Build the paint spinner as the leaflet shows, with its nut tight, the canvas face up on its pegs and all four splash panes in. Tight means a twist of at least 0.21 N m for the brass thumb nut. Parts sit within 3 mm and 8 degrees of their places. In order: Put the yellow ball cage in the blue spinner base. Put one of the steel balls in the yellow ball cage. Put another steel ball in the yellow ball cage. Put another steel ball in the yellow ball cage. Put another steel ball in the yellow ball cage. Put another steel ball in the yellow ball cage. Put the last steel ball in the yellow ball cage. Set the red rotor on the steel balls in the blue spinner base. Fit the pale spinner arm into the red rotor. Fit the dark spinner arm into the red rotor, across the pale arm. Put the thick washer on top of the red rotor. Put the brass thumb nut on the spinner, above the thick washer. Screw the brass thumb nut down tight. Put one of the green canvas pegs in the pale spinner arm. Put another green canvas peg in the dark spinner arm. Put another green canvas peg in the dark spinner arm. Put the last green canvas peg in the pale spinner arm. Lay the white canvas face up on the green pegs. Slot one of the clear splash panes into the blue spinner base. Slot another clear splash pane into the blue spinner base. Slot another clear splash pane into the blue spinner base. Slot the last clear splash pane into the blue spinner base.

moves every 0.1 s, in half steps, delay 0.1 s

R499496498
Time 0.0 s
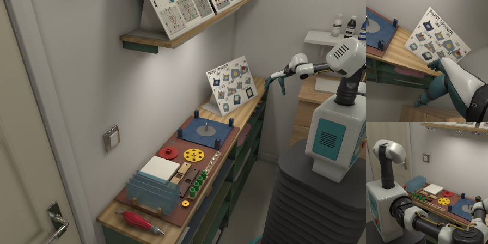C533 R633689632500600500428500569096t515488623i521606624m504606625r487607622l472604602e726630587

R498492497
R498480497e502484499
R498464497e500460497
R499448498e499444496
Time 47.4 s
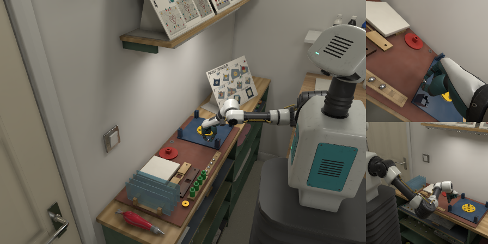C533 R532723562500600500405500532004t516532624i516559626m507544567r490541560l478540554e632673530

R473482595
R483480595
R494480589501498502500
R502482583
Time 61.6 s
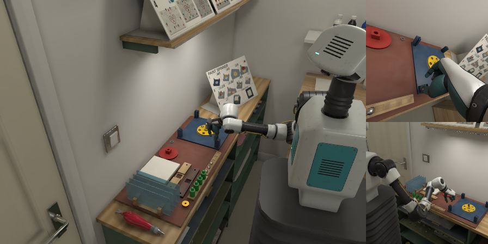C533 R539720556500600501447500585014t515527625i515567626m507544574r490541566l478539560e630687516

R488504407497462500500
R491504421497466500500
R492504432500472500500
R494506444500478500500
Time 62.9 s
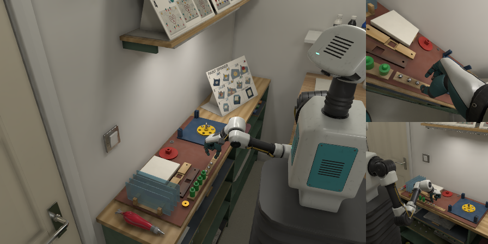C533 R536724527500600500417500556014t515527625i515567626m507544574r490541566l478539560e631699494

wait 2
R498510497
R496524495
R496532495
R498532497
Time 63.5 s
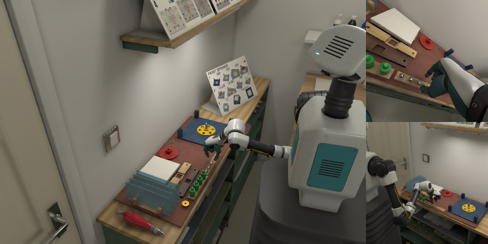C533 R536728527500600500417500556014t515527625i515567626m507544574r490541566l478539560e630700492

R499530498
R499526498
R499518498
R500512497
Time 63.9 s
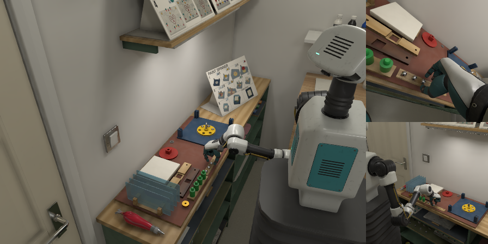C533 R535734526500600500417500556014t515527625i515567626m507544574r490541566l478539560e631700489

hold
R499500498
hold
Rt500505500i501494500
hold
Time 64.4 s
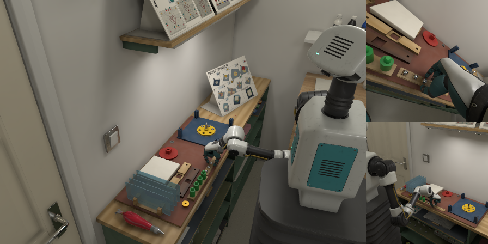C533 R536735526500600500417500556014t515527625i515567626m507544574r490541566l478539560e631701488

Rt500505500i501494500
Rt500505500i500494500
Rt500505500i500494500
Rt500503499i500496499m500500499
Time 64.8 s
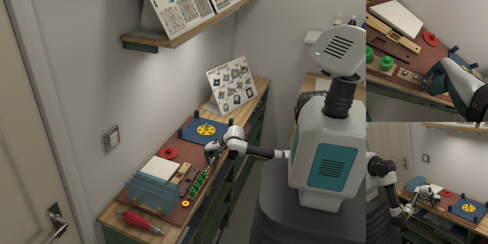C533 R536735526500600500417500556005t515532625i516560626m507544575r490541566l478539560e631701488

Rt500505498i501495498m500500497r500500498l501500498
Rr500500497
Rt500509498i501492498m500500497r500500497l501500497
Rm500500497r500500497
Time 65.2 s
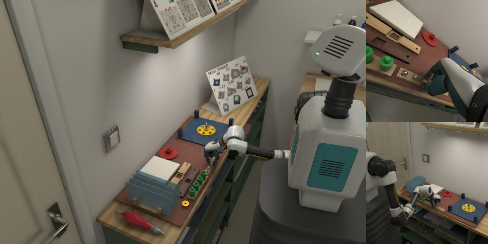C533 R536735527500600500417500556004t515533624i516559626m507544572r490540563l479539558e631701488

hold
Rm500500497r500501498l500501498
hold
R499494498
R499484498
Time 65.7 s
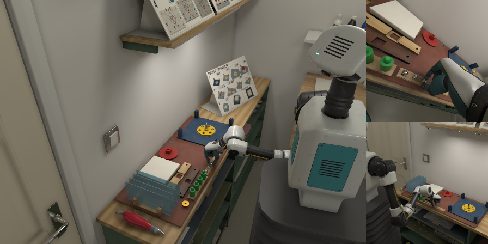C533 R536735526500600500417500556004t514533625i516559626m507544568r490541560l479540555e631701488

R497474505
R495474522500502500500
R492480542
R490488559499504498500
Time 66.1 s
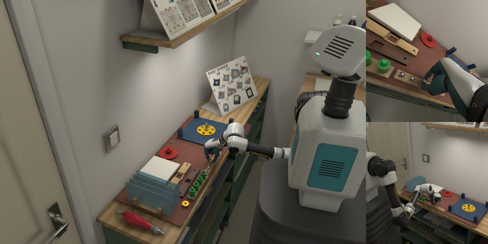C533 R535732529500600500417500556004t514533625i516559626m507544568r490541560l479540555e631699492

R486492572t501507498
R483490585500504500500
R483490595501504502500
R482488603501506502500
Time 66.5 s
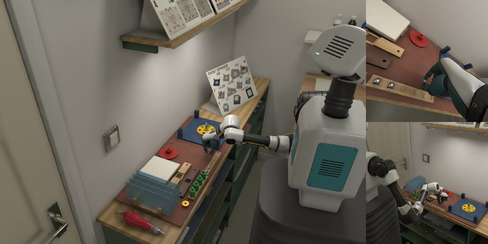C533 R533730543500600499418501558004t514533625i516559626m507544568r490541560l479540555e629693507

R483488605500506500500
R484490602500506500500
R484490596
R485490588503504500500
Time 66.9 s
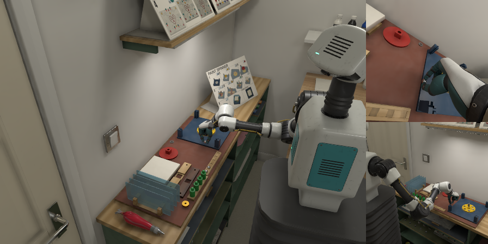C533 R529728566500600499421501561004t515533625i516559626m507544568r490541560l479540555e623685520

R486490580503504500500
R489490573503504500500
R491490566503504500500
R490492559500504500500
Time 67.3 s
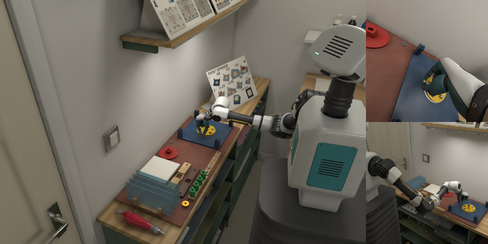C533 R526727584500600499422501563004t515533625i516559626m507544568r490541560l479540555e613681525

R492496552
R493502543503502500500
R495508532503502500500
R497516515
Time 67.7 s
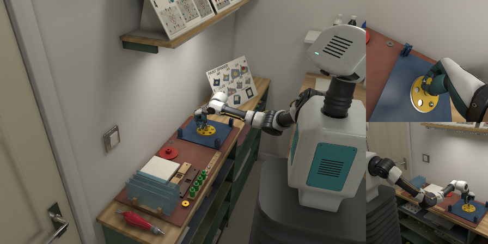C533 R524727596500600499424501565004t515533625i516559626m507544568r490541560l479540555e603678527

R498520504
R502518499
R502508499
hold
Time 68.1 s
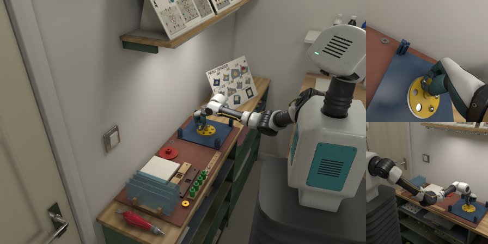C533 R524732598500600500424501565004t515533625i516559626m507544568r490541560l479540555e599678526

hold
hold
R502498496
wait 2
Rt502506499i501494499
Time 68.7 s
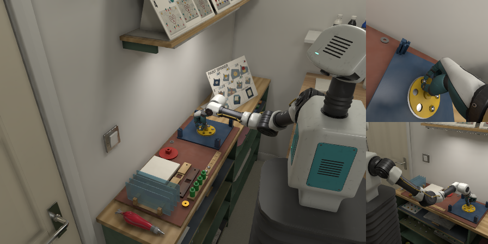C533 R524732598500600500424500565004t514533625i516559626m507544568r490541560l479540555e599678526

Rt500502500i500498500
Rt500499500i500501500
Rt500497499i500504499
Rt500495499i500506499
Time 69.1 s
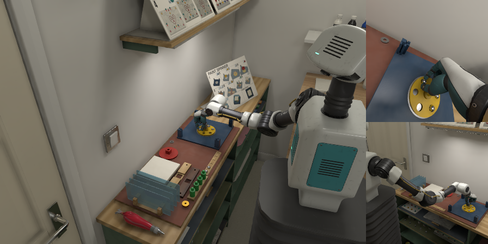C533 R524732598500600500424500565006t515531625i516559626m507544567r490541560l479540555e599678526

Rt500493499i499510499m500500502r500500502l500500502
Rt500497500m500499504
Rt501500500i499505500r500500502l500500503
R500494497i500499500m500499504r500499503l501499503
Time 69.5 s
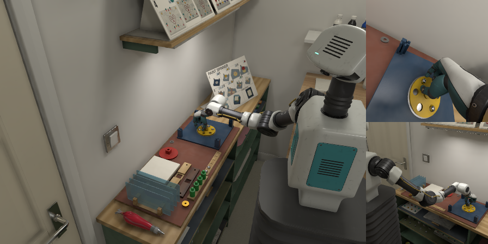C533 R524732598500600500424500565016t515526624i515569625m507543570r490541562l478540556e599678526

R500480497m500500502r500499503
R501466492t500501500m499500502r500500502l500500501
R504468466500494500500r500500502l500500501
R509480437500488500500m500501501r500500501
